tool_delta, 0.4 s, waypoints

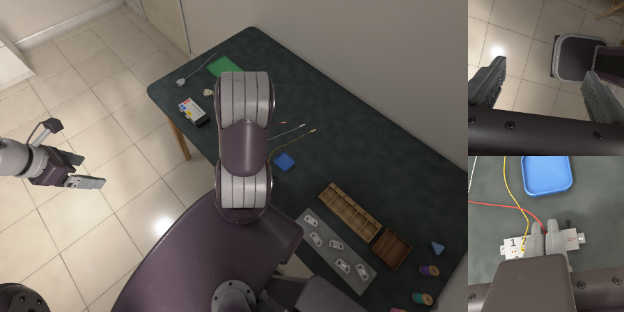R 129 831 344, 50 74 45, 66 0 -75, 7. L -381 552 229, 28 93 22, 76 -7 -65, 94. Camera 865, 0 90 45, 100 0 0

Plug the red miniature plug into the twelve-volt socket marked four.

R506500489500472500493 L501501500500500500500
